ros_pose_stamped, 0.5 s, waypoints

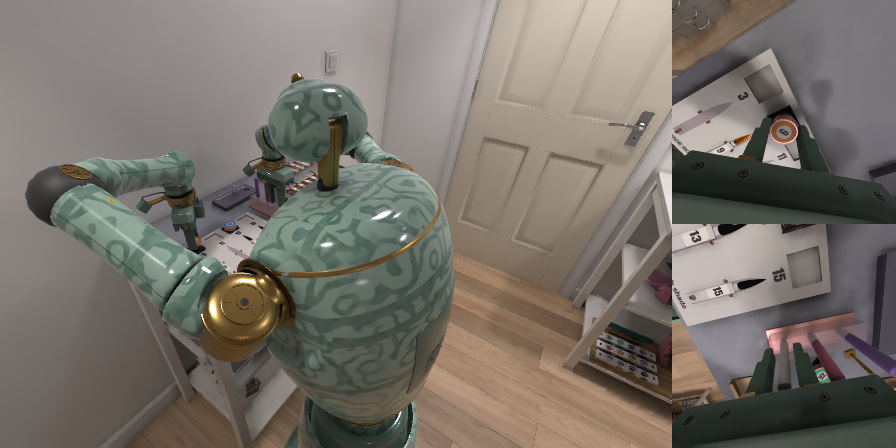R 475 -219 60, 0 0 -100, 100 -1 0, 26. L 527 55 52, 0 0 -100, 76 -65 0, 36. Base. Camera -169 420 625, 44 -68 -59, -82 -57 3
right_pose: {position: {x: 0.4754, y: -0.2195, z: 0.0598}, orientation: {x: -0.709, y: -0.705, z: 0.001, w: 0.002}}
right_gripper: {position: 0.0261}
left_pose: {position: {x: 0.5266, y: 0.0547, z: 0.0516}, orientation: {x: -0.907, y: -0.420, z: 0.002, w: 0.002}}
left_gripper: {position: 0.0361}
base: {forward: 0.0000, left: 0.0000, turn_left: 0.000}

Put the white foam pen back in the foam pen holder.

right_pose: {position: {x: 0.4752, y: -0.2195, z: 0.1207}, orientation: {x: -0.709, y: -0.705, z: 0.001, w: 0.002}}
left_pose: {position: {x: 0.5273, y: 0.0552, z: 0.0397}, orientation: {x: -0.907, y: -0.420, z: 0.002, w: 0.001}}
left_gripper: {position: 0.0215}
base: {forward: 0.0000, left: 0.0001, turn_left: 0.000}
